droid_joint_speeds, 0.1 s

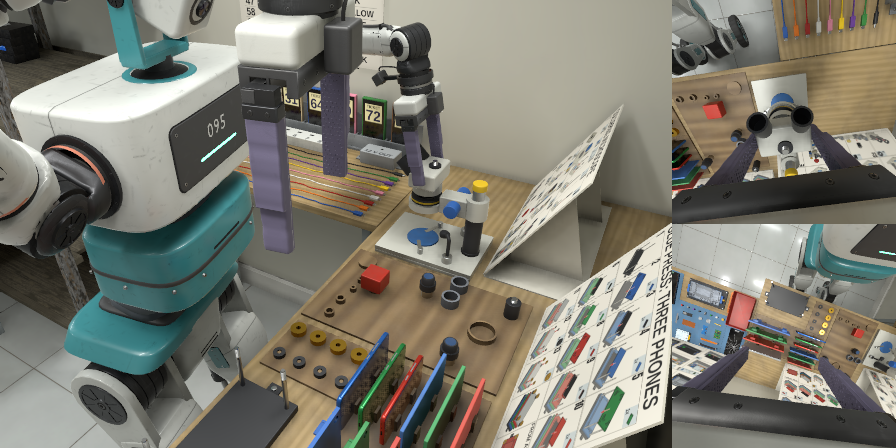R joints 157 35 -125 89 -39 103 -137, 384 -217 1256, 0 0 -100, 0 100 0, 128. L joints 79 85 -68 122 89 -88 26, 399 376 992, 22 -4 -97, 20 98 0, 92. Torso joints 369. Base. Camera 551 -603 1503, -29 78 -55, 94 33 -2

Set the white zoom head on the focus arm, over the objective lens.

[0.00, 0.00, 0.00, 0.00, 0.00, 0.00, 0.00, 0.00, -0.03, 0.00, -0.02, -0.01, -0.03, 0.04, -0.01, 0.40, 0.000, 0.000, 0.000, 0.00]
